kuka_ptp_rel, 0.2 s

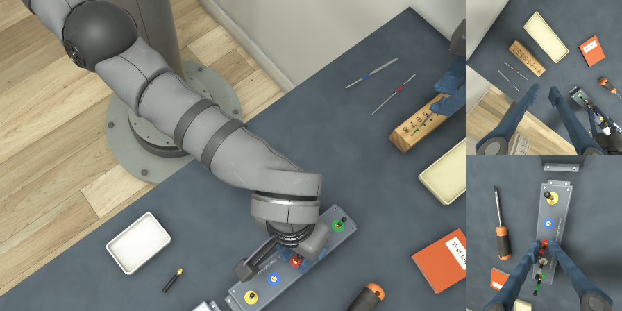R joints 67 -14 -18 26 40 -96 113, 747 -17 51, 22 7 -97, -87 -43 -23, 18. L joints 81 32 -63 65 124 -135 125, 661 280 216, 0 0 -100, 71 -71 0, 22. Camera 801 -167 821, -33 18 -93, 48 88 0

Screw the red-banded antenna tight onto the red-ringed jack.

R: PTP_REL {A1 0.20, A2 0.10, A3 -0.46, A4 1.06, A5 1.06, A6 -1.85, A7 -8.84}
